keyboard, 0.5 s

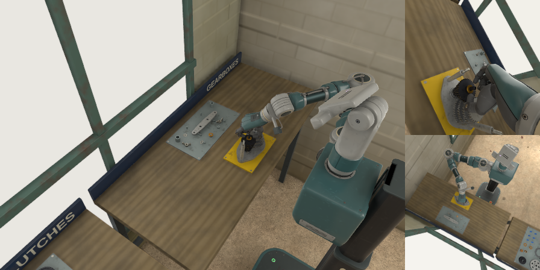R 197 987 909, 1 99 12, -100 0 7, 18, tips 17 24 107, 17 69 108, 6 43 74, -10 41 63, -22 40 58. Base. Camera 1091, 0 73 68, 100 0 0

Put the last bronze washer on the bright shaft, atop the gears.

> a40 r25 w25 k2 e3 ring 0 0 2 little 1 -1 1
